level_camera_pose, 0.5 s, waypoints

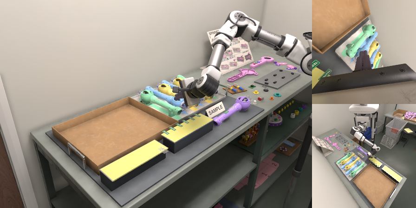R 97 519 1078, -41 54 73, -26 -84 48, 0. Base. Camera 663, 0 46 89, 100 0 0
R524630519459554573474416548000 B500500500

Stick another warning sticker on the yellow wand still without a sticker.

R539631563466583544449444565000 B500499500
